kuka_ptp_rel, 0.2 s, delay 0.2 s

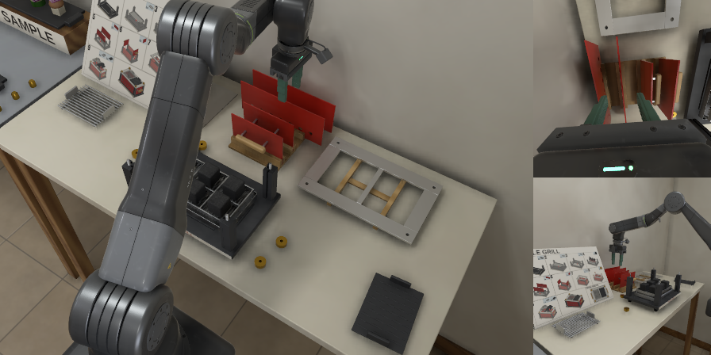R joints -15 60 45 0 75 -74, 736 116 148, 0 0 -100, -100 1 0, 52. Torso joints 533. Base. Camera -95 -343 984, 53 33 -78, 55 -84 2

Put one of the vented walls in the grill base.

PTP_REL {A1 0.06, A2 0.25, A3 0.09, A4 0.01, A5 -0.28, A6 -0.11}
